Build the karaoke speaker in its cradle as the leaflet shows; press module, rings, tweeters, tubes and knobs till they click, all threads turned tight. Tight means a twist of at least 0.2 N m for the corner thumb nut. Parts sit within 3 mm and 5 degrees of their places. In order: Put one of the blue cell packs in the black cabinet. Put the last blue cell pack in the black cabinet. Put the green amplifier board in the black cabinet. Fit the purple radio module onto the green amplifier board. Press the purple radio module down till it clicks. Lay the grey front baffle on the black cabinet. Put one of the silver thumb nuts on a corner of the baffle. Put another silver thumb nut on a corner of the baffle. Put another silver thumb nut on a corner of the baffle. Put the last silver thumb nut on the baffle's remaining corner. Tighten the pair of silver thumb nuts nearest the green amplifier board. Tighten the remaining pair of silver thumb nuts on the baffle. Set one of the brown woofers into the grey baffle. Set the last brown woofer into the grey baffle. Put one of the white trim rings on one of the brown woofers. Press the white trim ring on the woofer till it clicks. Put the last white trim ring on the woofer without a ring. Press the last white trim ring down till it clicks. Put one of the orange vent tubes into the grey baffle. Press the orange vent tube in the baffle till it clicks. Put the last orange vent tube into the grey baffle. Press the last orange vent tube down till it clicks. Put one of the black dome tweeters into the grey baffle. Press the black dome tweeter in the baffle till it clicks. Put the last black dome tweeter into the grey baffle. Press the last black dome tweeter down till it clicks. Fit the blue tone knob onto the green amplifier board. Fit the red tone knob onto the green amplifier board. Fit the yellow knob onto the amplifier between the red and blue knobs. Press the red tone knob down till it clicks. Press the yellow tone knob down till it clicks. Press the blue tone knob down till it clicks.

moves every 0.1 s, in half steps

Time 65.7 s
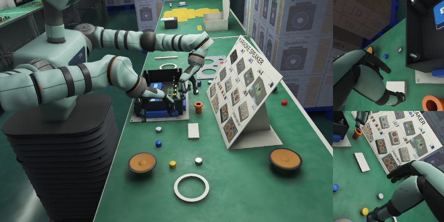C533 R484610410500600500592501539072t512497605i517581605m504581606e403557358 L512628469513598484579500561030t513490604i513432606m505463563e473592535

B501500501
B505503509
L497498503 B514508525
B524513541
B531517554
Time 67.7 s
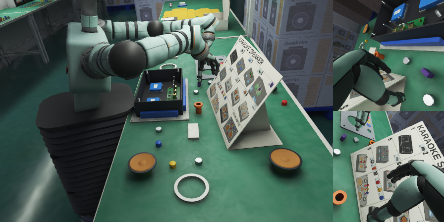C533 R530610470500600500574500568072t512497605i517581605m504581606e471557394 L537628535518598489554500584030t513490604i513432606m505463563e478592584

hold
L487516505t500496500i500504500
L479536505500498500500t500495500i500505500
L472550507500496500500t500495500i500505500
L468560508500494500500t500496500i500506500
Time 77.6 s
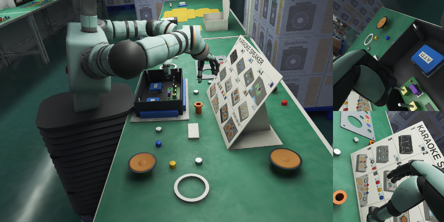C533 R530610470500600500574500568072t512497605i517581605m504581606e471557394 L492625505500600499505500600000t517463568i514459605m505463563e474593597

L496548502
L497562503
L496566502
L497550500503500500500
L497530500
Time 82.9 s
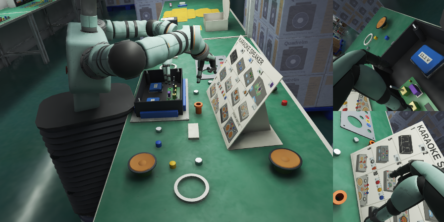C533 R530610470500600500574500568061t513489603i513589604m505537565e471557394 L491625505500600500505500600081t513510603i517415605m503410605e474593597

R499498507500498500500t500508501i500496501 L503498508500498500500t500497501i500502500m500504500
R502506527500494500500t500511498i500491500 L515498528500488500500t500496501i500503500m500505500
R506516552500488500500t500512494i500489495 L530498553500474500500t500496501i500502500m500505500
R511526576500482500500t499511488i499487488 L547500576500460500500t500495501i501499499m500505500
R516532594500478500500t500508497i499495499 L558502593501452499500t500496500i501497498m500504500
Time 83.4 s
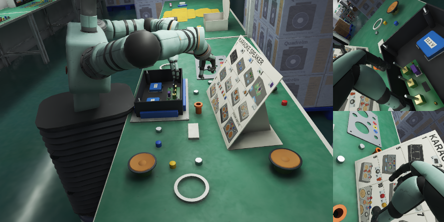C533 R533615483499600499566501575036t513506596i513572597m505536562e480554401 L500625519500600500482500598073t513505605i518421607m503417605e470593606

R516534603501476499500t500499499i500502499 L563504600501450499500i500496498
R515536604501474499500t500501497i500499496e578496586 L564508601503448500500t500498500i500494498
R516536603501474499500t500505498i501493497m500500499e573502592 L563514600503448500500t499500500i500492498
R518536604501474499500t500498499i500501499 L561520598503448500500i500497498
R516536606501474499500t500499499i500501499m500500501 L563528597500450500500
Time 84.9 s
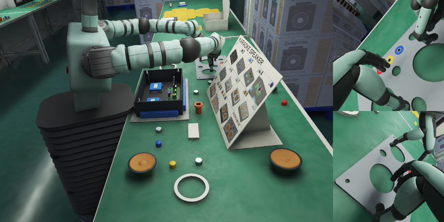C533 R547645560499600499506501600033t513508592i513571593m505536562e512584474 L548643593496600500400496506071t512503605i517419605m503419605e457595622

hold
R498496496
hold
L497498497500500500500
hold
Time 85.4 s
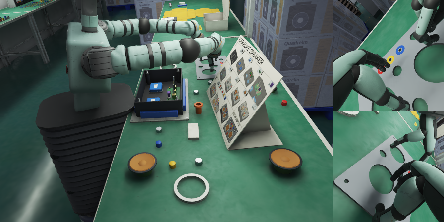C533 R547645560500600500505500600033t513508592i513571593m505536562e512584475 L548644593497600500400497506071t512503605i517419605m503419605e457595622

R498496496
hold
hold
R494514495 L497500492
R493534493 L495504487
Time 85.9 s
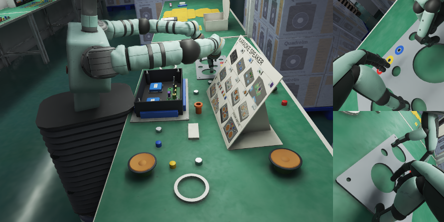C533 R547648560500600500505500600033t513508592i513571593m505536562e512585475 L548644592497600500400497506071t512503605i517419605m503419605e457595622

R494542492501502501500 L495502490
R496540493
R496532496
R494522497
R496510499
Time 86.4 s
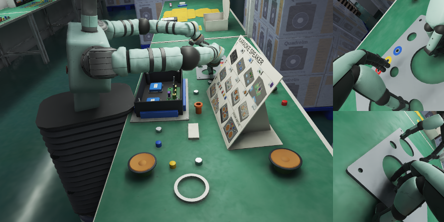C533 R546656559500600501506499600033t513508591i513572592m505536562e512592474 L548644591497600500400497506071t512503605i517419605m503419605e457596622

hold
Rt501499501i500499501
hold
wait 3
Rt501499502 L500496497
hold
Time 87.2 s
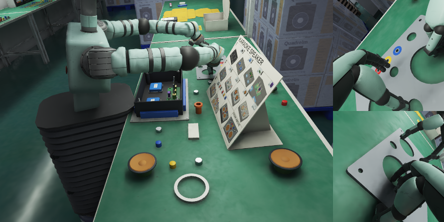C533 R546656559500600500506500600033t512508592i513571592m505536562e511592475 L548644591497600500400497506071t512503605i517419605m503419605e458596621

hold
Ri500500501 L500498500
hold
Rt501505499i501495499
hold
hold
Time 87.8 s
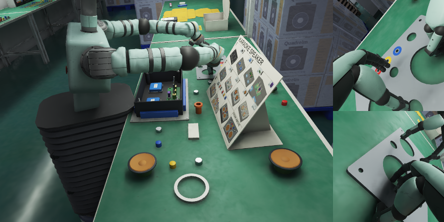C533 R546656559500600500506500600029t513510591i513567592m505536562e511592475 L548644591497600500400497506071t512503605i517419605m503419605e458596621

Ri500495500
Rt501506500i500495500
Ri501495500
Rt500502500i500499500
Rt501505499i501496499m500500499
Rt501510498i501491497m500500497
Rt501512498i502488497
Ri502488497m500500497
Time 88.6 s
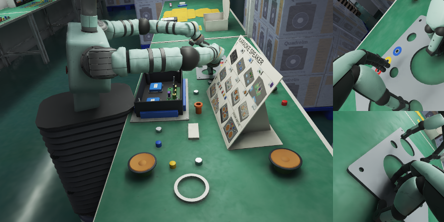C533 R546657559500600500506500600024t513514590i514564591m505536560e511592475 L548644591497600500400497506071t512503605i517419605m503419605e458596621

Rm500500497
hold
Rm500500497
hold
R497498497
R497490497m500500498
R497480497
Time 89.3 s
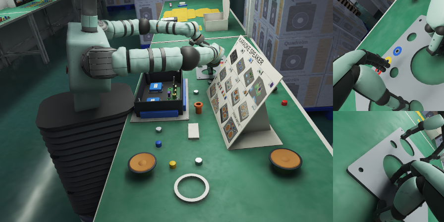C533 R546656559500600500506500600024t513513591i514564591m505537555e512592475 L548645591497600500400497506071t512503605i517419605m503419605e458596621

R497474497
R496472499m500501499
R496472499e500486506
R497478497
hold
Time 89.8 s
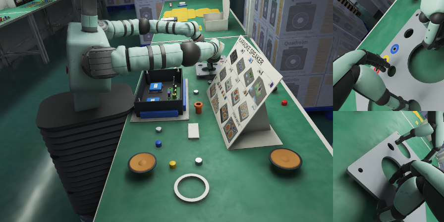C533 R546650559500600500506500600024t513514591i514564592m505537553e512587474 L548644591497600500400497506071t512503605i517419605m503419605e458596621

hold
hold
L497508497
L497520497501500501500
L497522497
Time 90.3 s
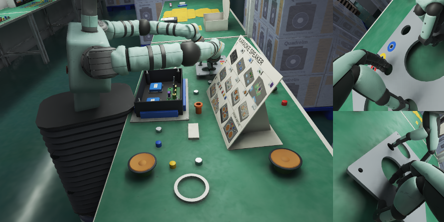C533 R546650559500600500506500600024t513514591i514564592m505537553e512587474 L548648591496600500400496506071t512503605i517419605m503419605e458597621

L497516497
L497514497
L496514499
L496510499
L499502499
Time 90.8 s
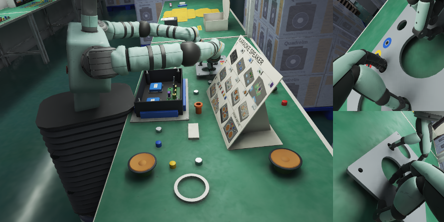C533 R546651559500600500506500600024t513514591i514564592m505537553e512587474 L548651591496600500400496506071t512503605i517419605m504419605e457599621

hold
Li501500500
Lt500498500i501503500m500503500
Lt500495500i500506500m500505500
Lm500505500
Lt500496500i500506500m500505500
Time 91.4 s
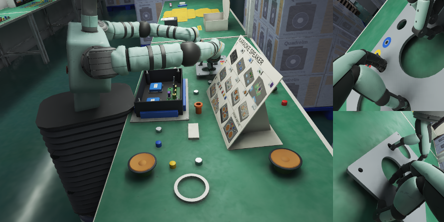C533 R546650559500600500506500600024t513514591i514564592m505537553e512587474 L548652591496600500400496506062t513498605i517424605m504424605e458600620

Lt500496500i501500500m499505500
Lt500496500m499505500
Lt500501500i500499500m500505500
Lt500497500i500505500m500501500
Lt501491500i500509500m500502499
Lt501485500i500510501m500504500
hold
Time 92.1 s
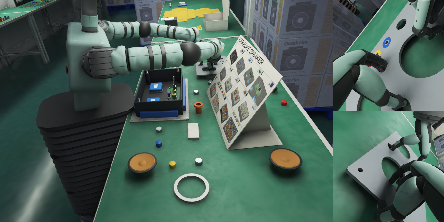C533 R546650559500600500506500600024t513514591i514564592m505537553e512587474 L548652591496600500400496506056t513496605i517427605m504427605e458600620

Lt501485500i500509500m500506500
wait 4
L496494496
hold
hold
Rt501509498i501491496m500500499
Rt500503500i500497499m500500499
Rt500499500i500501500m500500501
Rt500498500i500502500m500500501
Ri500503500
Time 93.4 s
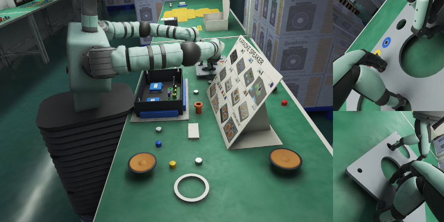C533 R546650559500600500506500600026t513512591i514564592m505537554e512587473 L548652591496600500400496506055t512495605i517428605m504428606e458599620

Rt499498500i500503500
Rt499495502i499507501m500500501
Rt499493504i499506502m500499504
Rt500495503m500500505
Rt500499500m500500505
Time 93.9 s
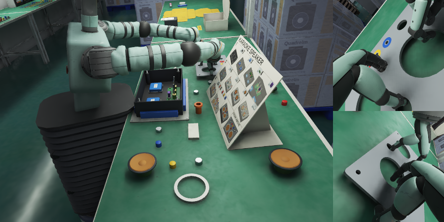C533 R546650559500600500506500600036t512505595i513572594m505537557e512587474 L548652591496600500400496506055t513495605i517428605m504428606e458600620

R497494497t500502498m500500505
R497480497
R497464497 Lt500485499i501508500m499505499
R497452497
R497446497
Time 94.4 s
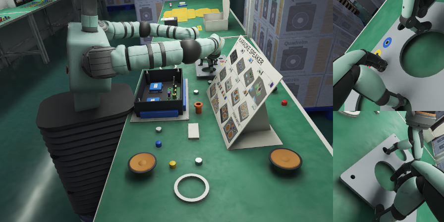C533 R546644559500600500506500600035t512507593i513572594m505537562e513583472 L548652591496600500400496506055t513495605i517428605m504428605e458599620

R497448497
R496456499
R496474499
hold
hold
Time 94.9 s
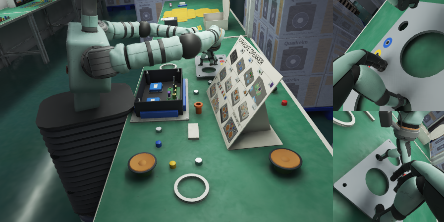C533 R546636559500600500506500600035t512507593i513572594m505537562e513579472 L548652591496600500400496506055t513495605i517428605m504427605e458600620

hold
R497470497e497486506 L497474497
R497440497e497468506 L497454497
R497414497 L494444495
R497402497 L487442488
